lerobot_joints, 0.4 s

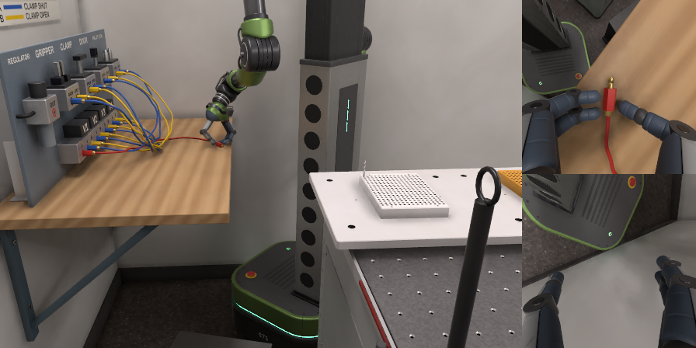R joints 1 -30 44 -23 -29 -10, 5 -218 624, 37 16 -92, 78 48 40, 126, tips 0 -75 146, 12 74 147, -12 74 147. L joints -33 -28 101 -43 -102 -75, 196 247 854, -21 23 -95, 27 95 17, 22, tips 0 20 130, 12 -19 130, -12 -18 128. Torso joints 800. Base. Camera -884 1323 1346, 59 -72 -37, -77 -63 -1
{"right_j1.pos": 0.8, "right_j2.pos": -29.5, "right_j3.pos": 44.2, "right_j4.pos": -22.6, "right_j5.pos": -29.4, "right_j6.pos": -9.5, "right_grip.pos": 100, "right_thumb_x.pos": 0.0, "right_thumb_y.pos": -74.9, "right_thumb_z.pos": 145.6, "right_index_x.pos": 11.5, "right_index_y.pos": 73.7, "right_index_z.pos": 146.7, "right_middle_x.pos": -11.5, "right_middle_y.pos": 73.7, "right_middle_z.pos": 146.7, "left_j1.pos": -32.6, "left_j2.pos": -28.2, "left_j3.pos": 100.7, "left_j4.pos": -43.2, "left_j5.pos": -101.8, "left_j6.pos": -75.2, "left_grip.pos": 17, "left_thumb_x.pos": 0.0, "left_thumb_y.pos": 20.1, "left_thumb_z.pos": 129.7, "left_index_x.pos": 11.5, "left_index_y.pos": -19.3, "left_index_z.pos": 130.5, "left_middle_x.pos": -11.5, "left_middle_y.pos": -17.7, "left_middle_z.pos": 128.2, "t1.pos": 799.6, "forward.pos": 0.0, "left.pos": 0.0, "turn_left.pos": 0.0}

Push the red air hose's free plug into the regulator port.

{"right_j1.pos": 1.0, "right_j2.pos": -29.6, "right_j3.pos": 44.5, "right_j4.pos": -22.6, "right_j5.pos": -29.5, "right_j6.pos": -9.7, "right_grip.pos": 100, "right_thumb_x.pos": 0.0, "right_thumb_y.pos": -74.8, "right_thumb_z.pos": 145.6, "right_index_x.pos": 11.5, "right_index_y.pos": 73.6, "right_index_z.pos": 146.8, "right_middle_x.pos": -11.5, "right_middle_y.pos": 73.6, "right_middle_z.pos": 146.8, "left_j1.pos": -32.6, "left_j2.pos": -28.1, "left_j3.pos": 100.0, "left_j4.pos": -43.3, "left_j5.pos": -101.6, "left_j6.pos": -74.7, "left_grip.pos": 10, "left_thumb_x.pos": 0.0, "left_thumb_y.pos": 15.1, "left_thumb_z.pos": 129.7, "left_index_x.pos": 11.5, "left_index_y.pos": -14.3, "left_index_z.pos": 130.5, "left_middle_x.pos": -11.5, "left_middle_y.pos": -15.5, "left_middle_z.pos": 131.0, "t1.pos": 799.1, "forward.pos": -0.1, "left.pos": 0.0, "turn_left.pos": 0.0}
